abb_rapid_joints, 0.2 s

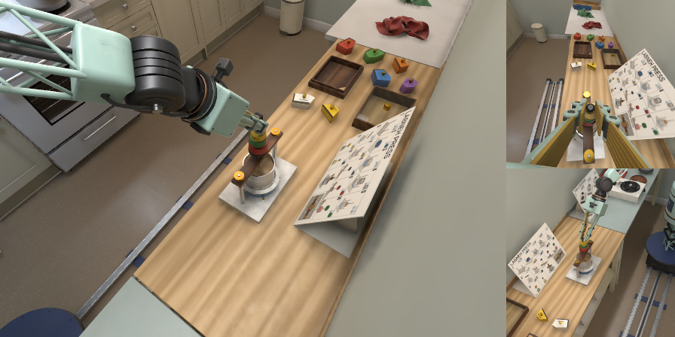R joints -30 47 75 31 23 136, 969 629 1121, 41 48 -78, 76 -65 0, 21. Torso joints 160. Base. Camera 1001 149 1626, -5 56 -83, 100 5 -3
MoveAbsJ [-30.3,47.0,75.5,31.4,23.2,135.7], vmax, fine, tool0;
g_MoveTo 20.9;
Set_torso [160.4];
Set_base [0.0,0.0,0.0];

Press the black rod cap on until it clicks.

MoveAbsJ [-30.3,47.0,75.5,31.3,23.2,135.8], vmax, fine, tool0;
g_MoveTo 46.1;
